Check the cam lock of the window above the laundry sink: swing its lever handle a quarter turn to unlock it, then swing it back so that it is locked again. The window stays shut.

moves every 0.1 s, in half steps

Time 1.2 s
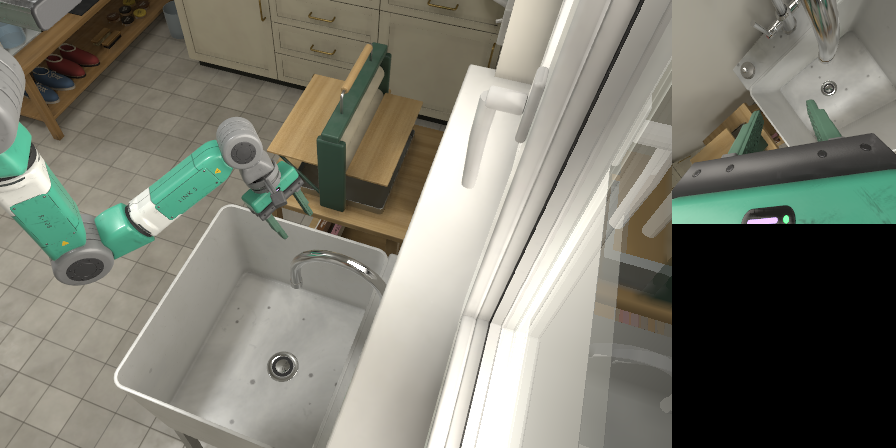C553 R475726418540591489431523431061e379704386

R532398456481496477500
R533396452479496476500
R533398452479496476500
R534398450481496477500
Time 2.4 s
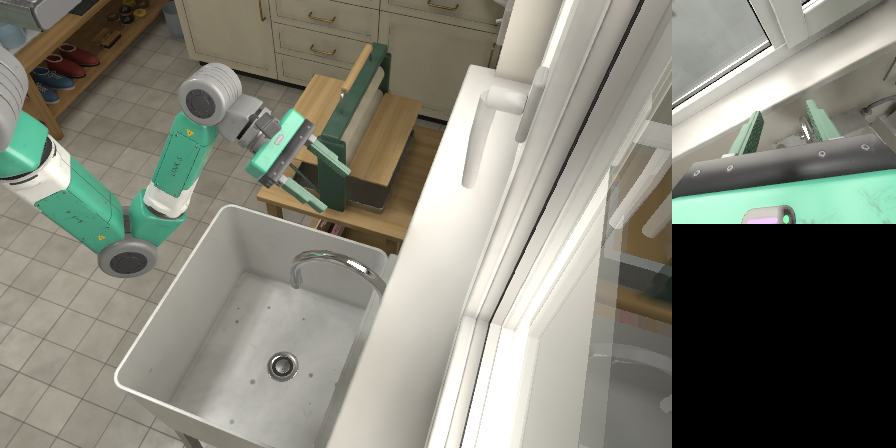C553 R496661384578551465450519415061e401701388

R536404442481496477500
R536404442481496477500
R536402442480494479500
R536404442480494479500
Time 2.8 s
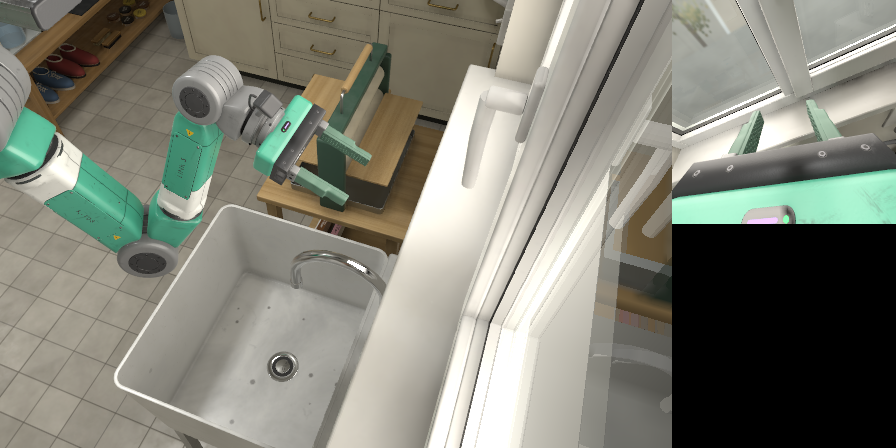C553 R504640372586533462456514411061e413698386

R535404444480494479500
R533404443478494478500
R535404444478494478500
R531414451480494479500
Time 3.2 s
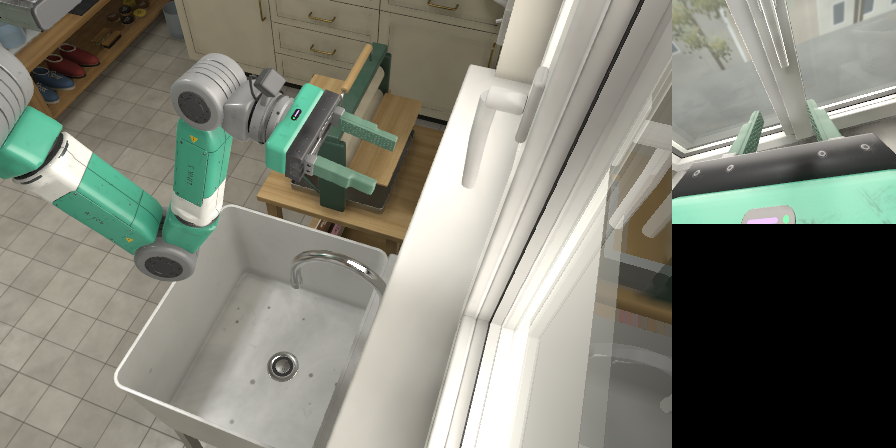C553 R511619359592514462461506408061e424692381

R526426459483494481500
R518444469487496486500
R513460478492498491500
R507474488494498494500
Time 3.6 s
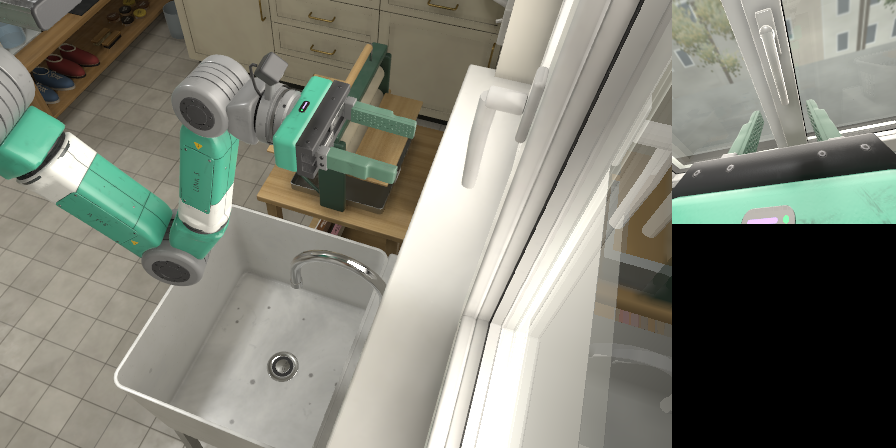C553 R515607353593502464464501407061e430688376

R504486493496498495500
R502494497
R501498498
hold
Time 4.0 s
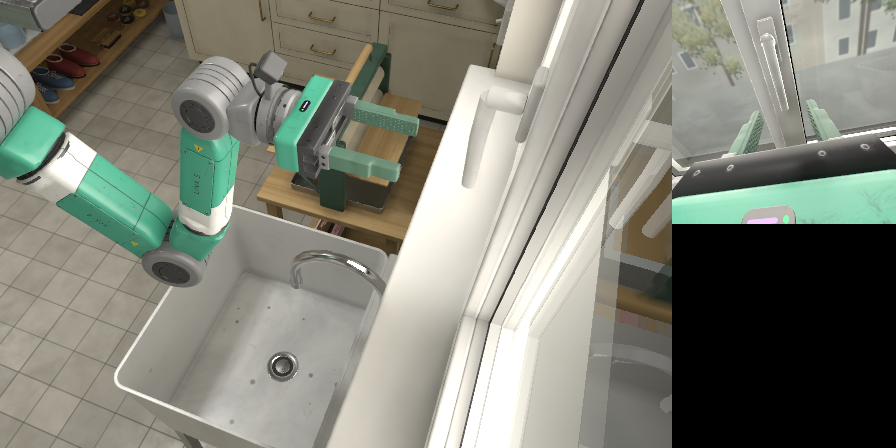C553 R515606352594500465465500406061e431687375

hold
R508502498
R519502495
R531504490
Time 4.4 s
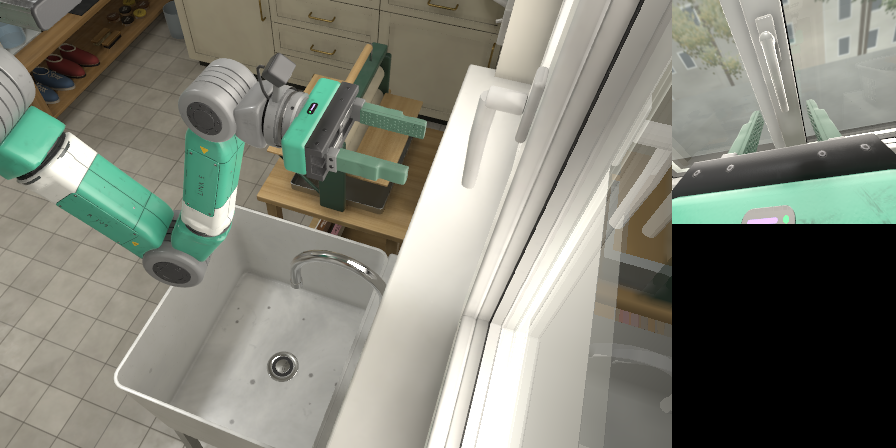C553 R518606351594500465465500406061e431687375

R539506488
R554508483
R563506479
R556504479
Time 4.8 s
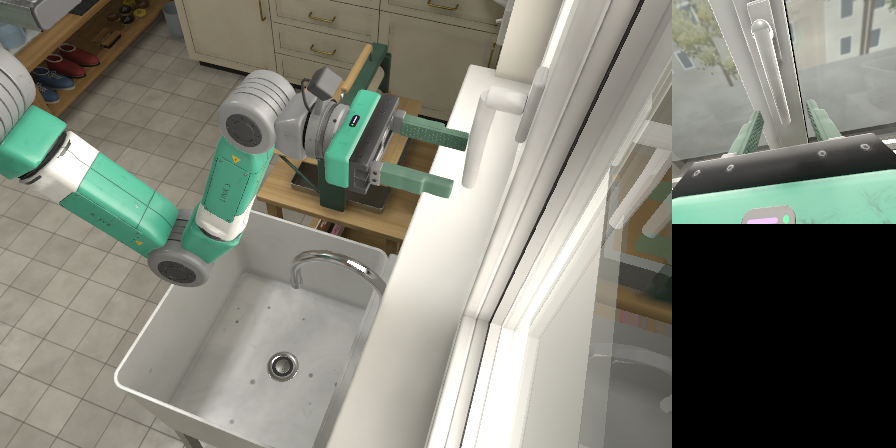C553 R529608348594500465465500406061e434685374

R544504484
R533502487
R524500491
R515500495
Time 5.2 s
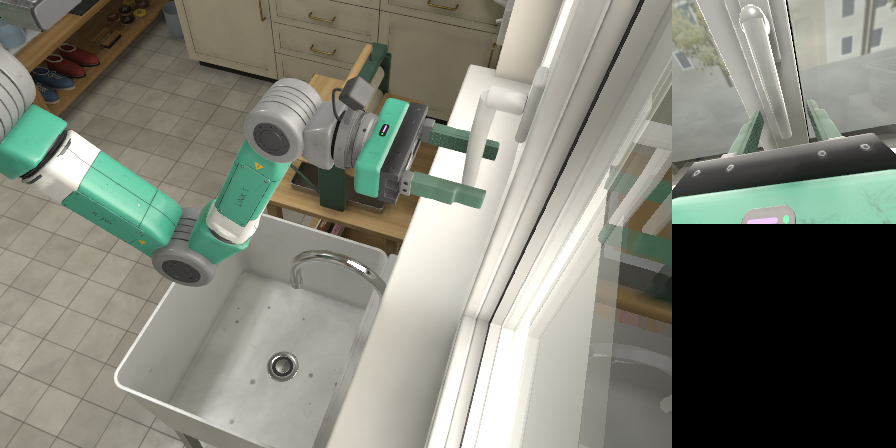C553 R537608345594500465465500406061e437682373

R509500496
hold
hold
R500500500500500500460
